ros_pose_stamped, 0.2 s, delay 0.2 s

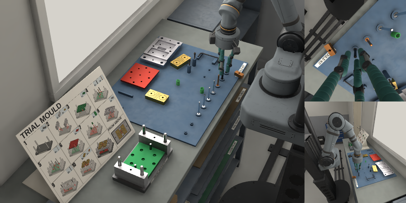R 326 -153 64, 0 0 -100, 3 100 0, 25. Base. Camera -127 1411 1331, 34 -66 -67, -89 -45 -1
pose: {position: {x: 0.3263, y: -0.1532, z: 0.0639}, orientation: {x: 0.015, y: 1.000, z: 0.000, w: 0.001}}
gripper: {position: 0.0246}
base: {forward: 0.0000, left: 0.0000, turn_left: 0.000}

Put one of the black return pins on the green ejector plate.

pose: {position: {x: 0.3253, y: -0.1526, z: 0.0528}, orientation: {x: 0.015, y: 1.000, z: 0.000, w: 0.002}}
